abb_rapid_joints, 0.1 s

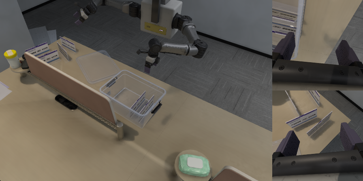R joints 94 99 -81 126 -137 87 63, 400 -596 1049, 53 -64 -56, -68 -71 16, 94. L joints 91 40 -77 91 -89 98 -39, 579 211 993, 6 -7 -100, -100 1 -7, 94. Torso joints 218. Base. Camera 1622 692 1940, -60 -35 -72, -50 86 1
T_ROB_R: MoveAbsJ [94.2,98.8,-80.7,126.3,-136.6,87.0,62.8], vmax, fine, tool0;
T_ROB_R: g_MoveTo 94.0;
T_ROB_L: MoveAbsJ [91.2,39.9,-77.4,91.2,-89.2,98.0,-39.1], vmax, fine, tool0;
T_ROB_L: g_MoveTo 94.0;
Set_torso [217.6];
Set_base [0.0,0.0,0.0];

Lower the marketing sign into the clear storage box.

T_ROB_R: MoveAbsJ [95.0,100.1,-82.4,125.2,-140.7,88.4,69.8], vmax, fine, tool0;
T_ROB_L: MoveAbsJ [91.1,39.9,-77.4,91.2,-89.3,97.9,-39.1], vmax, fine, tool0;
Set_torso [218.5];
